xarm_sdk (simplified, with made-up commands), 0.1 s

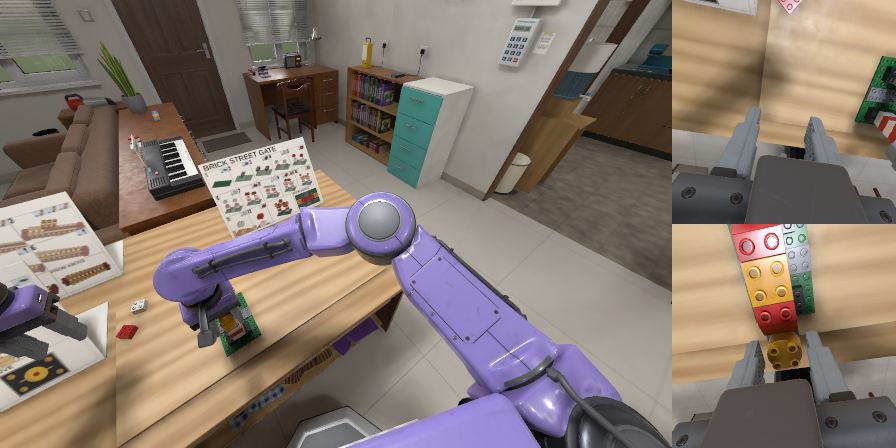R 399 175 135, 0 0 -100, 37 -93 0, 43. L 392 432 236, 0 -1 -100, 34 -94 1, 45. Base. Camera 128 -20 673, 69 -18 -70, -25 -97 0
right.set_servo_cartesian([399.5, 174.5, 135.4, 179.9, 0.2, 21.9])
right.set_gripper_position(391)
left.set_servo_cartesian([391.7, 431.6, 236.0, 179.7, 0.1, 20.0])
left.set_gripper_position(411)
base.move(0.0, 0.0, 0.0)

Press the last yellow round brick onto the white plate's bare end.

right.set_servo_cartesian([399.5, 170.6, 157.9, 179.9, 0.3, 21.9])
right.set_gripper_position(459)
left.set_servo_cartesian([441.2, 444.6, 195.8, 179.9, 0.0, 17.2])
